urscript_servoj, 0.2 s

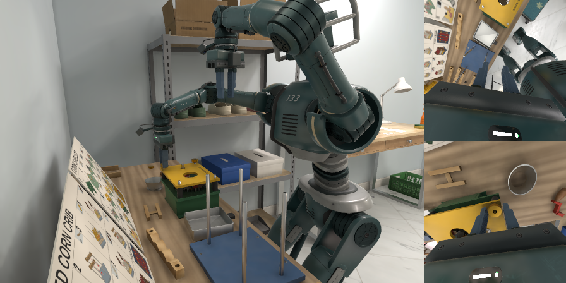R joints 102 38 -109 85 -79 79 30, 527 -209 136, 0 0 -100, 25 -97 0, 34. L joints 134 24 -90 98 -47 101 19, 331 54 415, 1 0 -100, -86 -50 -1, 30. Torso joints 374. Base. Camera 508 849 455, -16 -96 -22, -99 17 -2
servoj([1.7853, 0.6572, -1.9111, 1.4842, -1.3804, 1.3756, 0.5283]) # right
rq_move(177) # right
servoj([2.3427, 0.4194, -1.5647, 1.7169, -0.8228, 1.7639, 0.3330]) # left
rq_move(186) # left
set_torso([0.374])
set_base([0.000, 0.000, 0.0000])

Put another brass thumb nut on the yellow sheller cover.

rq_move(169) # right
servoj([2.3126, 0.5283, -1.5757, 1.8295, -0.8551, 1.7485, 0.3231]) # left
set_base([0.000, 0.000, 0.0003])
